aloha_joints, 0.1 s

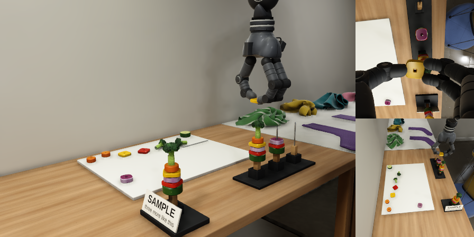R joints 132 40 -117 134 -70 22 30, 556 -174 204, 3 0 -100, -87 48 -3, 26, tips 0 -25 158, 15 24 159, -15 24 160. Torso joints 627. Camera 291 642 349, 52 -82 -21, -85 -53 -4
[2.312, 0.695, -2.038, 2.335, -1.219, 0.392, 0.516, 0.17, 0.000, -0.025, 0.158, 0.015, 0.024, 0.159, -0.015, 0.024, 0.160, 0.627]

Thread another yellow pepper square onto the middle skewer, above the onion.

[2.278, 0.728, -2.053, 2.402, -1.211, 0.337, 0.406, 0.08, 0.000, -0.013, 0.152, 0.015, 0.013, 0.155, -0.015, 0.013, 0.155, 0.627]
